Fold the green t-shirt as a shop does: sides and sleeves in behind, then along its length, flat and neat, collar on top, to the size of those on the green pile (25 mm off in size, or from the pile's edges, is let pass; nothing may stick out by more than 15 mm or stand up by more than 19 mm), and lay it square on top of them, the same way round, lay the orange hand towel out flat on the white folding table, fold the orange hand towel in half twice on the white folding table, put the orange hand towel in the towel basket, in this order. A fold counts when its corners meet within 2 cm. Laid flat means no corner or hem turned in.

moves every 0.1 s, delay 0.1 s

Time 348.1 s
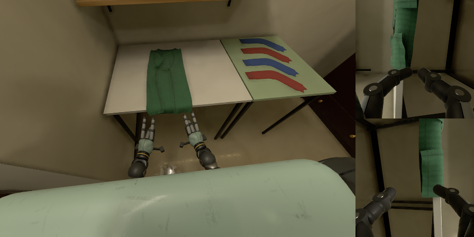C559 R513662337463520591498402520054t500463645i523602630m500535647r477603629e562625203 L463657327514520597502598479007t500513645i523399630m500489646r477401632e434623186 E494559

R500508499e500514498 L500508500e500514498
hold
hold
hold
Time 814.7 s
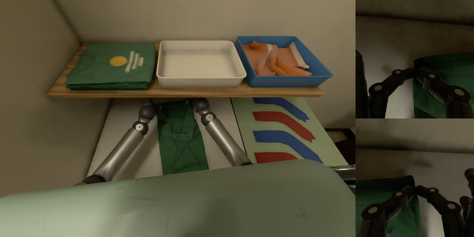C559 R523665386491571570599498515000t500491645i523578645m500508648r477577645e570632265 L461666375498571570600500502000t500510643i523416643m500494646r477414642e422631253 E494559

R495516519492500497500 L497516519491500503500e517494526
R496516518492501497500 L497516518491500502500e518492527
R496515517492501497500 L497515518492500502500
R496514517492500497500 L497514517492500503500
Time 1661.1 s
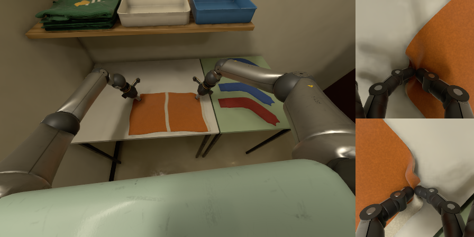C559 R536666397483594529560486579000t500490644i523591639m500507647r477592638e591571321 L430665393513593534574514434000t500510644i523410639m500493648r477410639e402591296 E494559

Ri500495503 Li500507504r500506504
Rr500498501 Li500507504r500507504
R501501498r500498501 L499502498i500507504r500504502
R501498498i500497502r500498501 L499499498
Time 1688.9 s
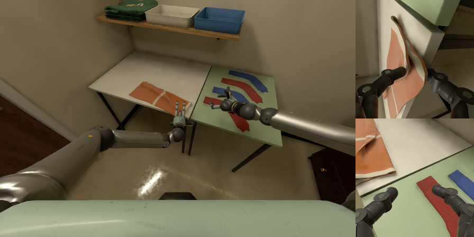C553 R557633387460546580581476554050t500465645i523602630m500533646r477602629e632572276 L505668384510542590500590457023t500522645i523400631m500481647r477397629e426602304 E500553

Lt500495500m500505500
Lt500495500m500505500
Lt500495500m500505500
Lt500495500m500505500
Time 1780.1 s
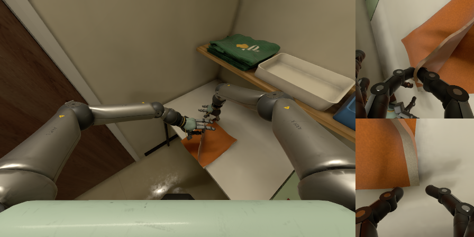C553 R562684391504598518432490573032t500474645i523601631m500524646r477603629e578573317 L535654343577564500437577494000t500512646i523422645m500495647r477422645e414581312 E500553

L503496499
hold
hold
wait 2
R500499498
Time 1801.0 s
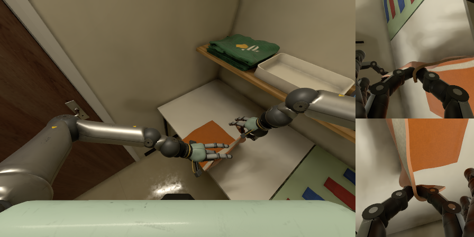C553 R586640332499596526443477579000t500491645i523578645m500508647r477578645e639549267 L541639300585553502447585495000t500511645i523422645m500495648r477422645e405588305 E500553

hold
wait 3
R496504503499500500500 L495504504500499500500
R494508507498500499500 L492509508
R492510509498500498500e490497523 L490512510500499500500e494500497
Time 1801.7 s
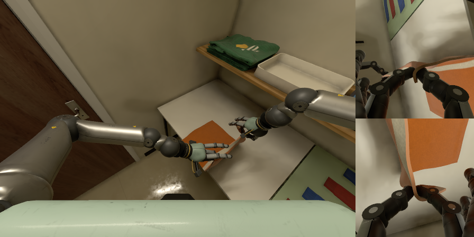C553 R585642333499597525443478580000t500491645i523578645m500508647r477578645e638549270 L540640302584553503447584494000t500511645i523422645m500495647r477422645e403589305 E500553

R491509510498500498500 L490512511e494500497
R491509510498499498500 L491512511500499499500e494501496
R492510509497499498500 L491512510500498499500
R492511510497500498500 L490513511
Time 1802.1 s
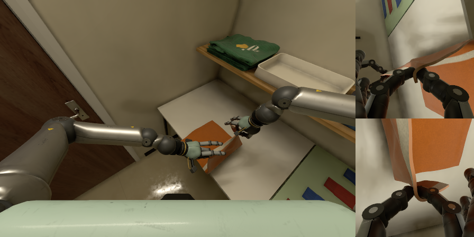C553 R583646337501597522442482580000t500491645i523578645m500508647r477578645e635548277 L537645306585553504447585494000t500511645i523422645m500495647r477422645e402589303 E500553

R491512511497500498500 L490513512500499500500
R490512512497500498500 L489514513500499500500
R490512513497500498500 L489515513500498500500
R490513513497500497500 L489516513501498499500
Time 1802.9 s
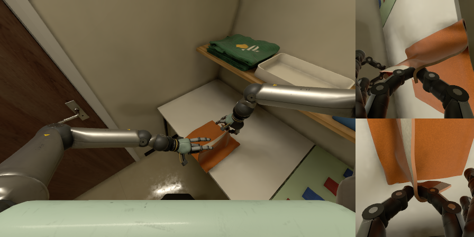C553 R575658348508599512441495581000t500491645i523578645m500508647r477578645e619552297 L528658318585552508449586492000t500511645i523422645m500495647r477422645e397592298 E500553

R489515515497500497500 L488517515e500503498
R489514514497500497500 L488517515501498499500e501503499
R489513514496500497500 L489517514501498499500
R489513514497500498500 L489517513501498498500
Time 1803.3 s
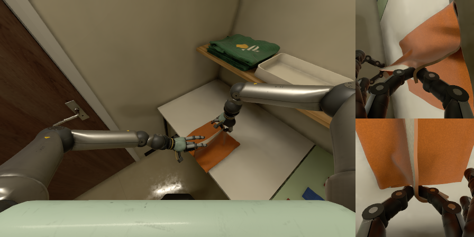C553 R571665356513599505441503581000t500491645i523578645m500508647r477578645e605557309 L523667325586550511450586491000t500511645i523422645m500495647r477422645e397595296 E500553

R489512514497500498500 L489516514
R490512512497500498500 L489515513501498499500
R490511513498500498500 L490515512501498499500
R491511512498500498500 L491515512501498499500
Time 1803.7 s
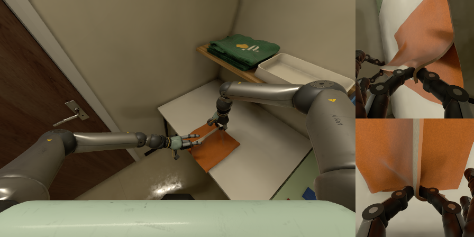C553 R566671362516599500441509581000t500490645i523578645m500508647r477578645e593562314 L518674331587548513453588491000t500511645i523422645m500495647r477422645e398597294 E500553

R491511511498500498500 L491514513501498499500
R492510510498500498500 L491513511501499499500
R492510510 L491513510501499499500
R492510510 L492512511
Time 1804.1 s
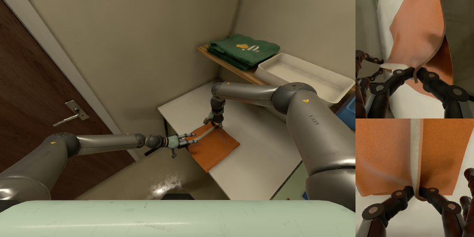C553 R563676366518598497442513580000t500490645i523578645m500508647r477578645e584565317 L515680336587547515454588491000t500511645i523422645m500495647r477422645e399600294 E500553

R493510509 L493512510501499500500
R493509508 L493511510501499500500
R494508508 L493510509501499499500
R496505504 L495506506
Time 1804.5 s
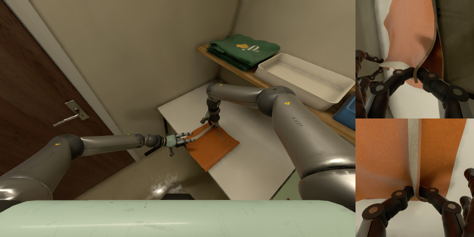C553 R560681371519598497442514580000t500490645i523578645m500508647r477578645e573571319 L511686342587546517455589491000t500511645i523422645m500495647r477422645e402602293 E500553

hold
hold
hold
hold
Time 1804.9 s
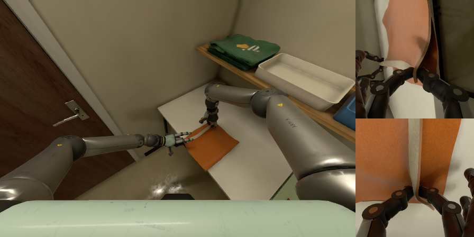C553 R559682372519598497442514580000t500490645i523578645m500508647r477578645e573571319 L511687343587545518456589491000t500511645i523422645m500495647r477422645e402603293 E500553

hold
R501499500
hold
hold
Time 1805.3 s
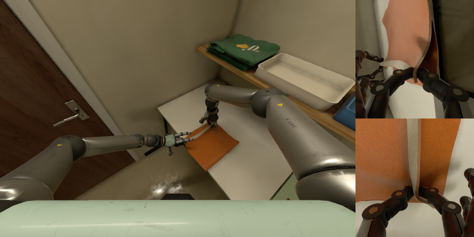C553 R559682373519598497442514580000t500490645i523578645m500508647r477578645e572571319 L511687343587545518456589491000t500511645i523422645m500495647r477422645e402603293 E500553

hold
R499501500 L499500501
R498502502501500501500 L498501502
R498503502 L498501503
R498503503502500501500 L499501503
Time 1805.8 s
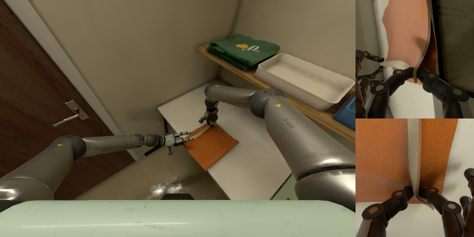C553 R558683374518598498442513580000t500490645i523578645m500508647r477578645e571572319 L510688344587545518456589491000t500511645i523422645m500495647r477422645e403603293 E500553

R497504503502499501500 L498502503
R498505502502499501500 L497502503
R498505502 L498503503499500500500
R497505503502500501500 L498503503
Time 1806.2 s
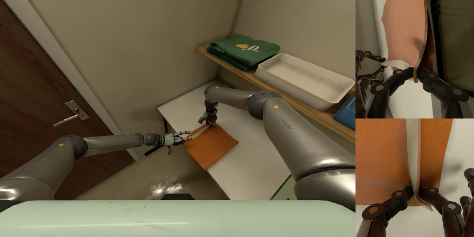C553 R557686376517599500441510580000t500491645i523578645m500508647r477578645e570574318 L509689346587545517456589491000t500511645i523422645m500495647r477422645e404603294 E500553

R497505502502500501500 L497503503
R499505501502500501500 L498503503
R498505501502499502500 L498504502
R498505500502499502500 L499504501
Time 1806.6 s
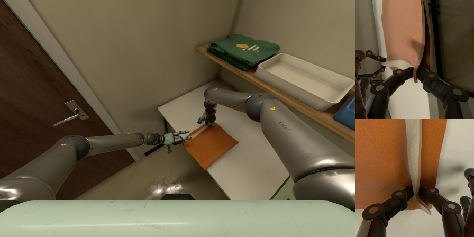C553 R556689377515599503440506580000t500491645i523578645m500508647r477578645e570576318 L508691348587545517456589491000t500511645i523422645m500495647r477422645e405604294 E500553

R498505500502500501500 L499503501
R499504500502500501500 L499502501
hold
L499500500
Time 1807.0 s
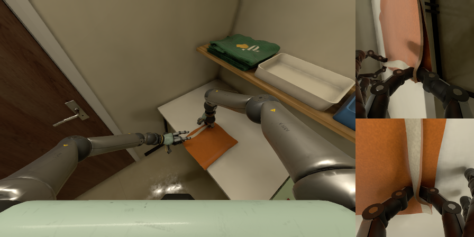C553 R556691378513599505440504580000t500491645i523578645m500508647r477578645e570577317 L508692348587545517456589491000t500511645i523422645m500495647r477422645e406605294 E500553

hold
hold
R499498500t500533478m500453462 L501499499t500467479m500546461
R498498500501500500500t500523486i500507497m500464475r500506497 L501498499t500477486i500493497m500534474r500493497
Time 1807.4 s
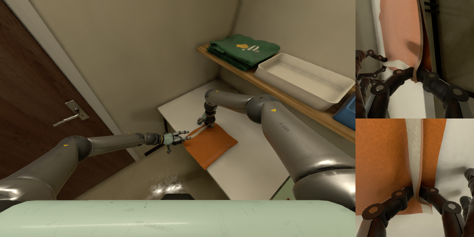C553 R555691378513599505440504580000t500491645i523578645m500508647r477578645e570577317 L508692348587545517456589491000t500511645i523422645m500495647r477422645e406605294 E500553

R498498500501500501500t500502496i500517491m500492493r500514492 L500497499t500497496i500486492m500506493r500486492
R499498501501500501500t500486499i500518489m500514499r500519489e497497500 L499497499t500513500i500479487m500484499r500479487
R499497501502500501500t500483500i500517488m500518500r500515490 L498498498t500516500m500481499e501497504
R498497500t500481501i500512491m500519501r500511492 L497498498t500518501i500489492m500480500r500489492e500497503
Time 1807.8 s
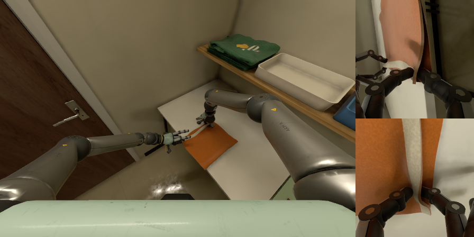C553 R554690379512599507440501580015t500483644i523595635m500516646r477594636e571575318 L507692348587545517456589491015t500518644i523404634m500485646r477404635e406604294 E500553

R499498500501500501500t500490501m500510501r500508494 L496498497t500509501i500493495m500489501r500493495
R499498500501500501500t500497500m500502500r500505496 L495499497t500503500m500497500
R499497500501500501500r500503498 L494500497t500499500
R499497500501500501500r500501499 L493499497m500502500
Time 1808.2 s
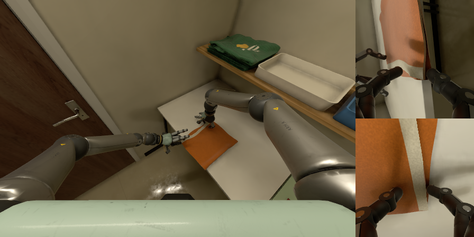C553 R554689380511599509440500580034t500473645i523601630m500525647r477602630e572575318 L505691347587545517456589491035t500527645i523398630m500475646r477398630e404603294 E500553

R499496501501500501500i500502498 L492499496
R499495501 L492499496
R498492500501500500500 L492500495
R498489500 L491501495
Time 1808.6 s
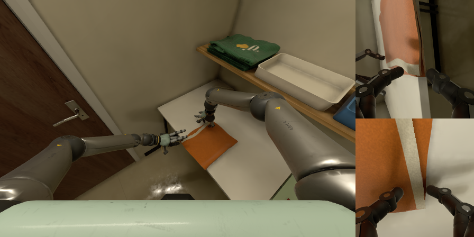C553 R553688380510599510440498580033t500474645i523601631m500524647r477602629e573574318 L502691346587545517456589491032t500526645i523398629m500476646r477398629e402603293 E500553

R498485499 L490501495
R498481496 L490501495
R497479492 L491501495
R497477489 L493500495
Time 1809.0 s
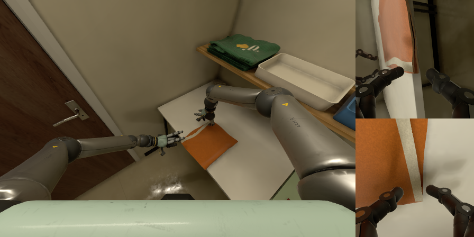C553 R552680379510599511440498580033t500474645i523601631m500524647r477603629e578569318 L497692344587545517456589491032t500526645i523398629m500476646r477398629e398602291 E500553

R498478485 L495499496
R499478482 L496499497
R499482481 L497499498
R500487483 L498499499
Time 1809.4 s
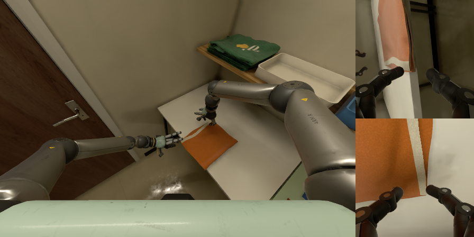C553 R551671373510599511440497580033t500474645i523601631m500524647r477603629e586563317 L495692343587545517456589491032t500526645i523398629m500476646r477398629e397602290 E500553

R500493489 L499499499
hold
hold
hold
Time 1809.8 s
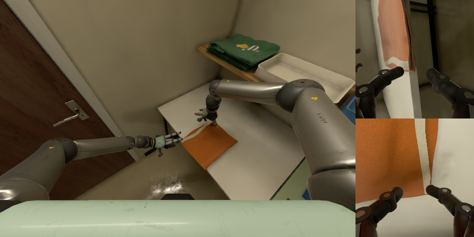C553 R551670370510599510440498580033t500474645i523601631m500524647r477603629e588562316 L495692343587545517456589491032t500526645i523398629m500476646r477398629e397602290 E500553

hold
L500499499
hold
L499499499 B500500499
L498499499 B500501497
L498499499 B500502496
L498499499500499500500 B500502495
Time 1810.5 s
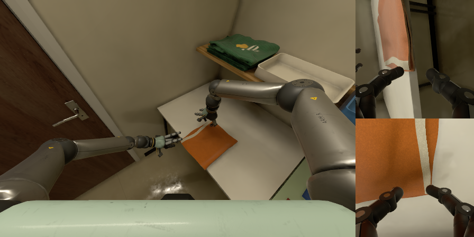C553 R551670370510599510440498580033t500474645i523601631m500524647r477603629e588562316 L494692343587545517456589491032t500526645i523398629m500476646r477398629e396602290 E500553

R500499499 L497499499500498500500 B500502494
L496499499 B500503493
L496499498500498500500 B500503491
L495499498500498500500 B500503490
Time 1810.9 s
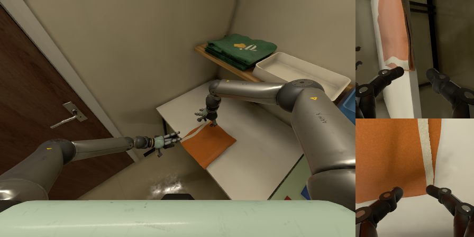C553 R551670370510599510440498580033t500474645i523601631m500524647r477603629e588562316 L493692343587545519456589490032t500526645i523398629m500476646r477398629e395602289 E500553

L494500498500498500500 B500504489
L493500499501497500500 B500505488
L493500498500497500500 B499505486
L493499498500497500500 B499505486
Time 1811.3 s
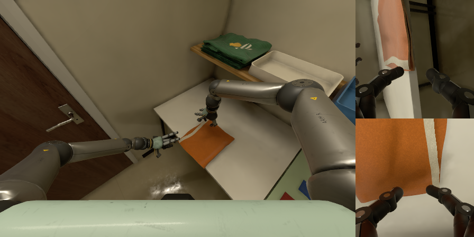C553 R551670370510599510440498580033t500474645i523601631m500524647r477603629e588562316 L490693343586545522456589488032t500526645i523398629m500476646r477398629e393602287 E500553

L493498498500497500500 B500505485
L491499498500497500500 B500506483
L491500498500497500500 B500506482
L491500497500496500500 B500507482
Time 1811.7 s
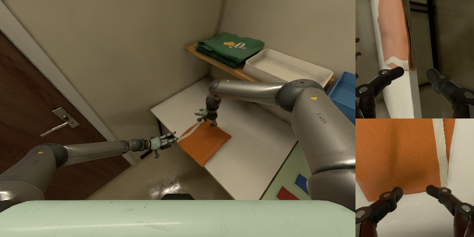C553 R551670370510599510440498580033t500474645i523601631m500524647r477603629e588562316 L486693343585546526457589486032t500526645i523398629m500476646r477398629e390602284 E500553

L490499497501496500500 B500507481
L490499497501496500500 B500507480
L490499496500496500500e495497496 B500507479
L490499496500496500500 B500508479
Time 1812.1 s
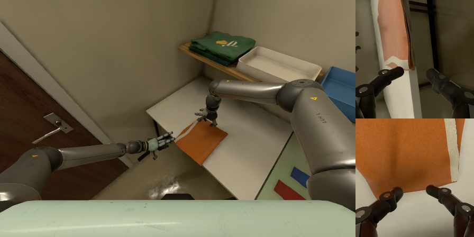C553 R551670370510599510440498580033t500474645i523601631m500524647r477603629e588562316 L483693342584545531457589484032t500526645i523398629m500476646r477398629e387601281 E500553

L489499497500496500500 B500508478
L488500496500495500500 B500508477
L489499496500495500500 B499508477
L489499495500495500500 B499508477
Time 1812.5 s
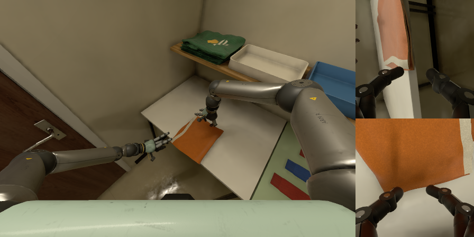C553 R551670370510599510440498580033t500474645i523601631m500524647r477603629e588562316 L478693341581546536459589481032t500526645i523398629m500476646r477398629e384601278 E500553

L488499495500495500500 B500509476
L489499494500496500500 B500509476
L488499495501495500500 B500509475
L488499495501495500500 B500509475
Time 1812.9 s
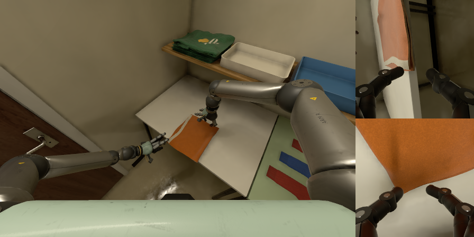C553 R551670371510599510440498580033t500474645i523601631m500524647r477603629e588562317 L473693339579546542460589478032t500526645i523398629m500476646r477398629e381600274 E500553

L489499494500495500500 B500509475
L488500493500495500500 B500508475
L489499493500495500500 B500508475
L489499494500495500500 B499509475
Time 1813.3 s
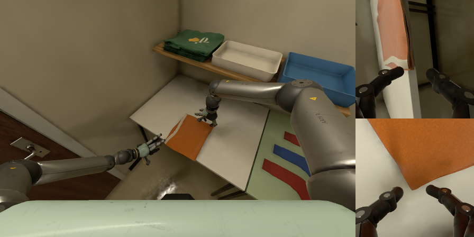C553 R551670371510599510440498580033t500474645i523601631m500524647r477603629e588562317 L467693337575545548462589475032t500526645i523398629m500476646r477398629e378600270 E500553

L489499494500495500500 B499509475
L489499493501495500500 B500509476
L489499493501495500500 B500509476
L490499493500495500500 B500509476
